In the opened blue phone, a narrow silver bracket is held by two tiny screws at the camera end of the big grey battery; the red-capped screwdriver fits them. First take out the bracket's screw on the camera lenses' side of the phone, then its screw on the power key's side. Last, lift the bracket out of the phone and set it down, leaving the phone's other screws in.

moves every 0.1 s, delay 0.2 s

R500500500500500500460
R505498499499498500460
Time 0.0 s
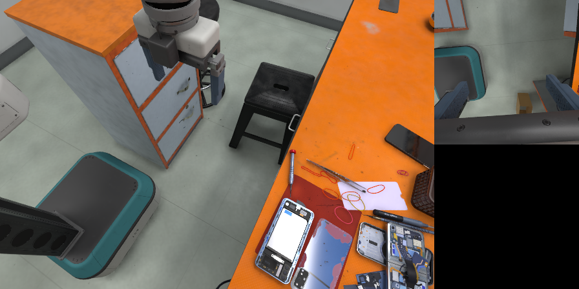C562 R488576320500600500587500451110e415459322

R514496496497495500460
R527493492495491501460
R539490488492488502460
R549485483488485502460
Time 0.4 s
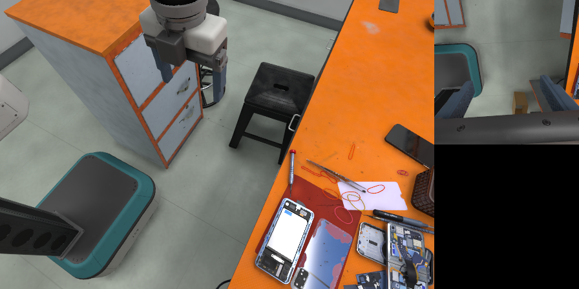C562 R492575319500600498589499455089e417460322

R555480480485484502460
R557476477483484503464
R556473475482485503500
R553468474479487503500
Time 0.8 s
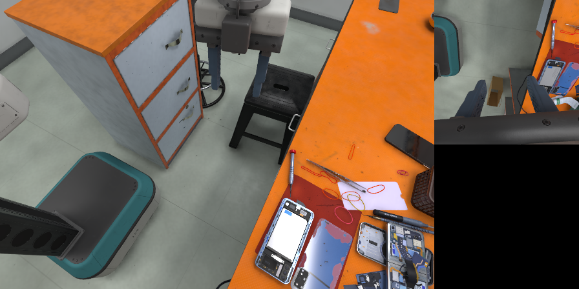C562 R512568312498598480597497475053e427469323

R550462473477489503500
R542460475477492503500
R530463480480496503500
R518470485484498502500
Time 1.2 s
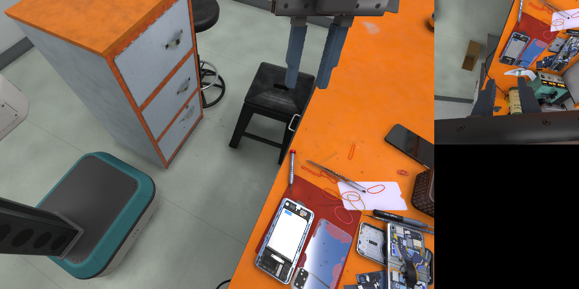C562 R534555301499588453600498494030e441485326

R510478490488500501500
R505486494492500500500
hold
R500498500499500500500
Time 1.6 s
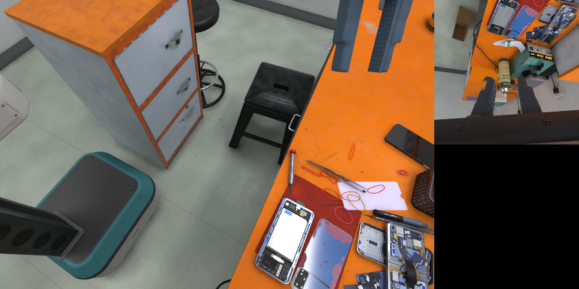C562 R541544295498577436600500496030e448500328

hold
hold
hold
R499501500
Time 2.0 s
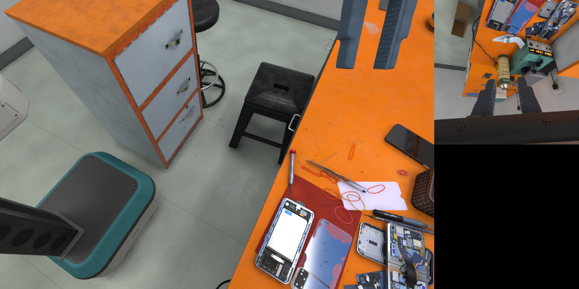C562 R541543295498575434600500496030e449502328

R500504499e500505500
R500509500e500511500
R500514500e500516500
R500518500e500518500
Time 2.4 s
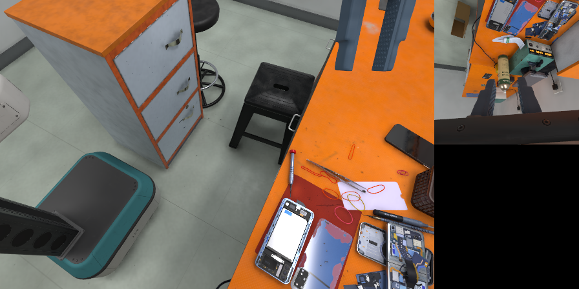C562 R541544295498575434600500496030e449502328

R500522500e500521500
R500526500e500522500
R500526500e500522500
R499525500e500522500
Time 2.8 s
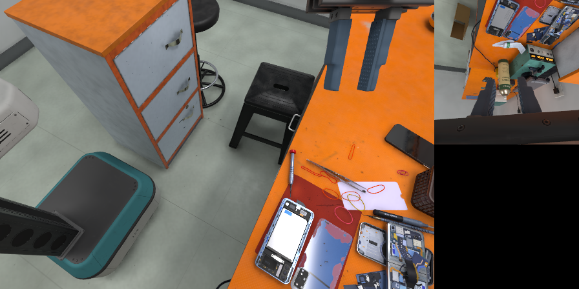C562 R541552295498575434600500496030e449509328

R499522500e500522500
R500523500e500523500
R500523500e500523500
R500523500e500523500
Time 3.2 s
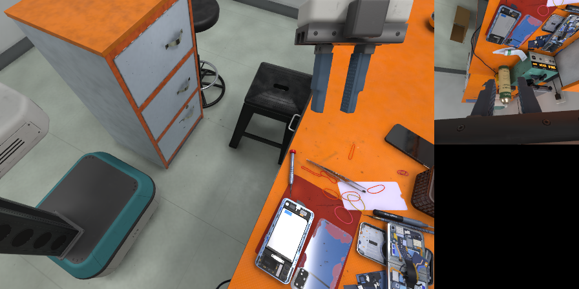C562 R541563295498575434600500496030e449519328

R500522500e500523500
R500521500e500523500
R500522500e500523500
R500523500e500523500
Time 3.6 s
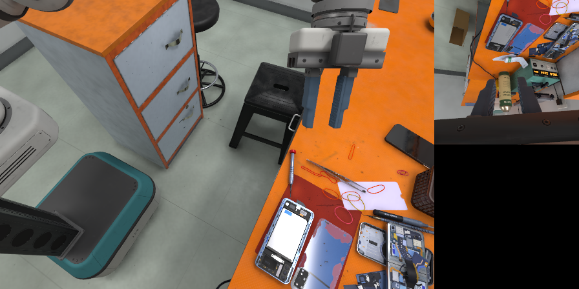C562 R541573295498575434600500496030e449528328

R500523500e500523500
R500523500e500523500
R500522500e500523500
R500522500e500522500
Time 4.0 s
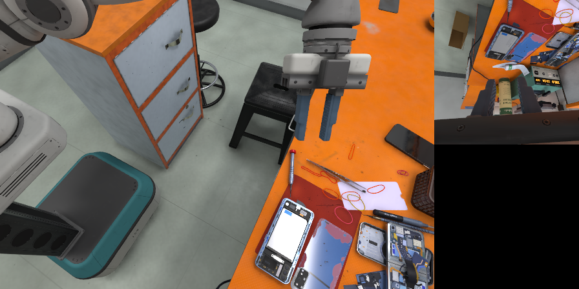C562 R541582295498575434600500496030e449538328

R500520500e500521500
R499520500e500521500
R499522500e500522500
R500523500e500524500
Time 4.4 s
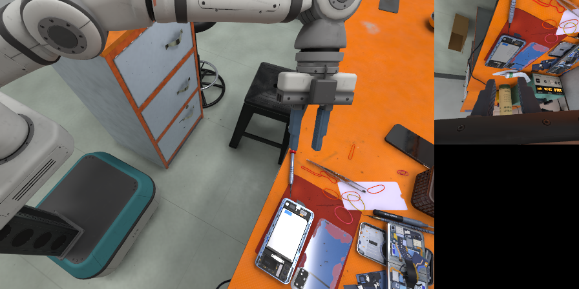C562 R541592295498575434600500496030e449549328

R500523499e500524500
R500522499e500524500
R500521500e500524500
R500518500e501524500
